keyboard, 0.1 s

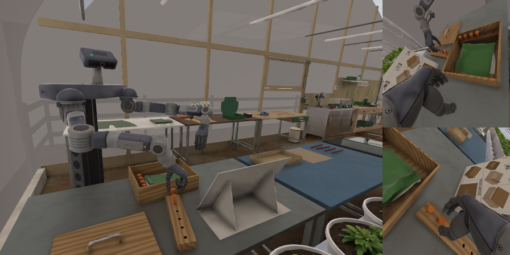R -64 474 789, -16 98 -7, 88 18 44, 35, tips 14 22 124, 24 72 125, 6 72 125, -10 40 66, -21 39 60. L 62 391 1152, -1 100 0, 30 0 95, 58, tips 15 -10 124, 21 -83 125, 4 -84 125, -13 -84 122, -28 -85 109. Base. Camera 589, 1 23 97, 100 -3 0

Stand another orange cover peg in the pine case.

R> f2
